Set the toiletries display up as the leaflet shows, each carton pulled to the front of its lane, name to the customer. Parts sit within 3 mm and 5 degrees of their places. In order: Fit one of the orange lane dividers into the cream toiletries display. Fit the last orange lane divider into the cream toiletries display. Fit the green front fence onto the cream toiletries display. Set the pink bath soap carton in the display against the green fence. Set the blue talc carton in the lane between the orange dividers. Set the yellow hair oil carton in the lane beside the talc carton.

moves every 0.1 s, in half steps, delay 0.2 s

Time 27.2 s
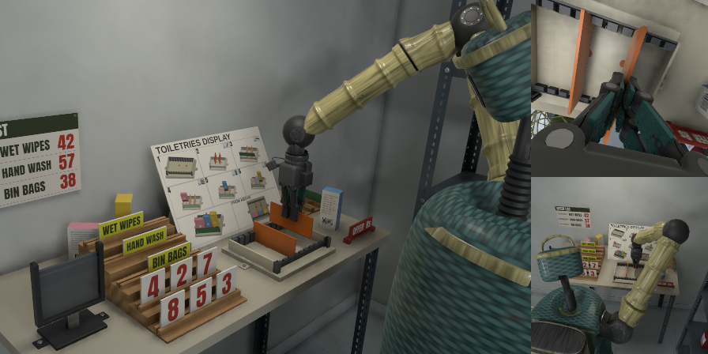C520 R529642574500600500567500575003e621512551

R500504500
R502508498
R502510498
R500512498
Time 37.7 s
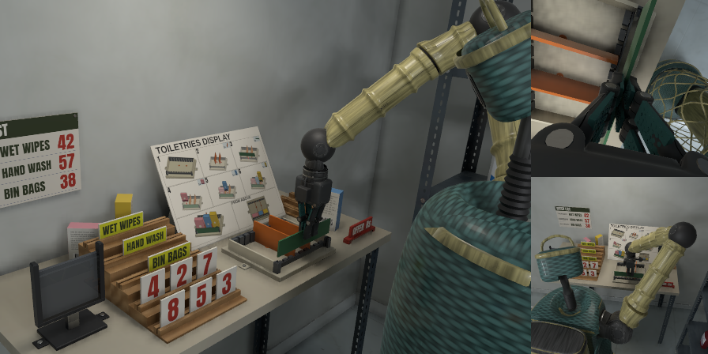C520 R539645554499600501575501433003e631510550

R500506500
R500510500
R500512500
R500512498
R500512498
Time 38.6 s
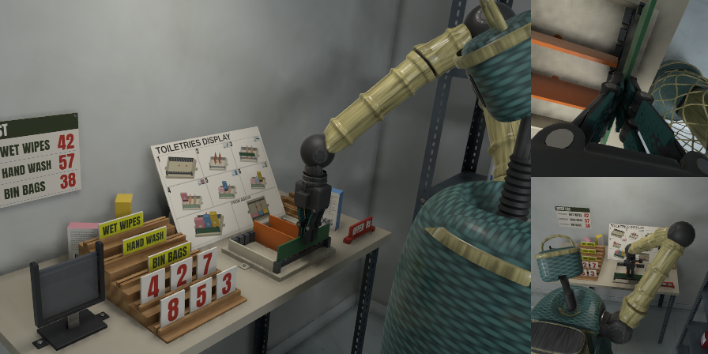C520 R539649554499600500575501433003e629511551

R500510498
R498510498
R498510498
R500512500
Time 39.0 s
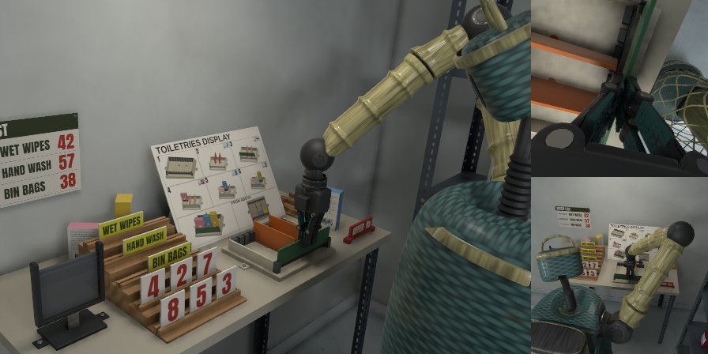C520 R539652554499600500575501433003e627512552

R500512500
R500512500
R500510500
R500508500
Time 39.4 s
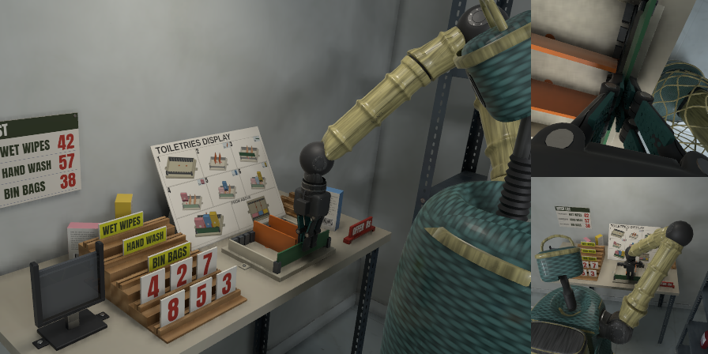C520 R539654554499600500575501433003e625512552

R500506500
hold
hold
R500500500
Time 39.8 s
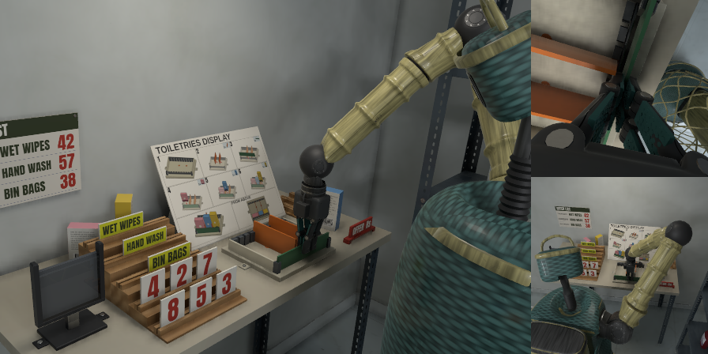C520 R539656554499600500575501433003e624513553

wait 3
R500500500500500500540
R500500500500500500540
R500500500500500500540
R498500498500500500540
R498500498500500500519
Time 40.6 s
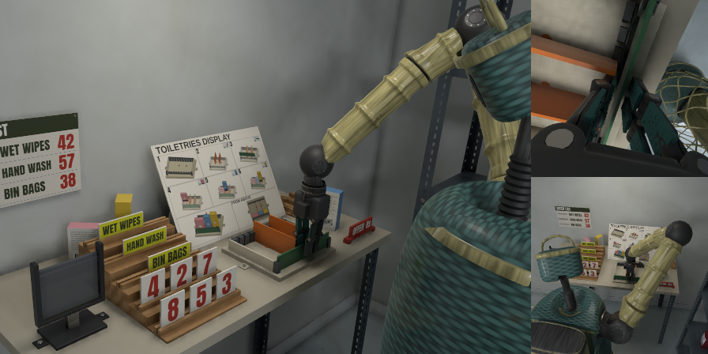C520 R539656554499600500575501433031e624513553

hold
Re507506507
Re522522527
Re532536542
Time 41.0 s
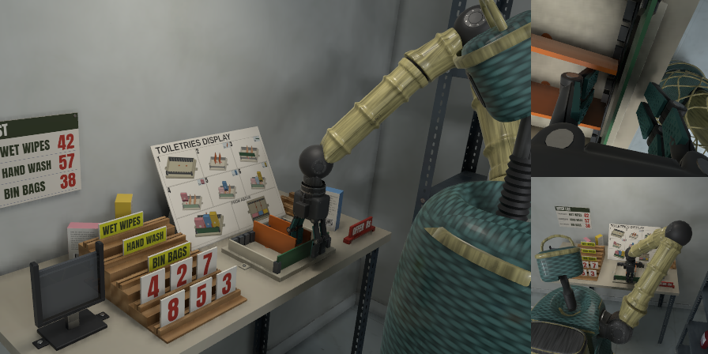C520 R539656554500600500575501433063e624513553

R502500500e537544547
R500500500500500498500e537548547
R500500498e535550548
Re535552546
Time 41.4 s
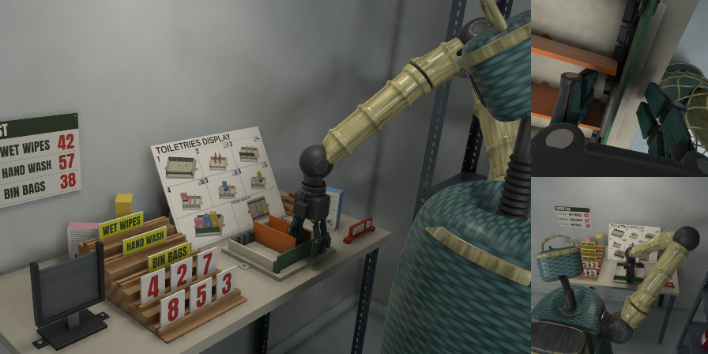C520 R539656554500600500575501433063e630519560

Re532554544
Re532558544
Re530558542
Re528560539
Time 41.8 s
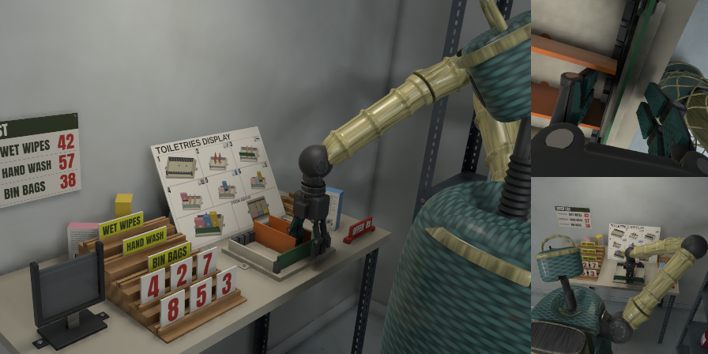C520 R539656554500600500575500433063e637531570

Re527560537
Re525562535
R500498500e523556531
R500484500e518530516
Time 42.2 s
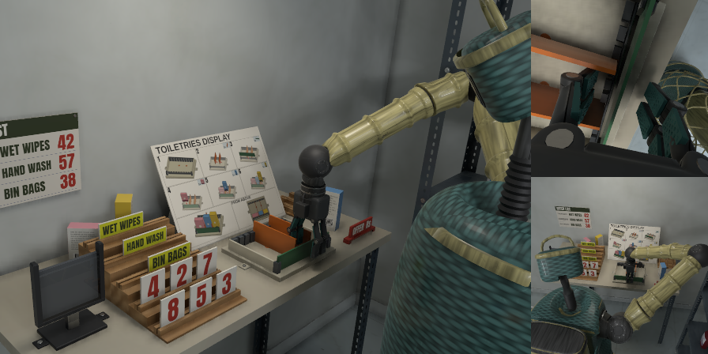C520 R539656554500600501575500433063e643543578

R498462498
R489430495
R477406495500498500500
R449404493500486500500
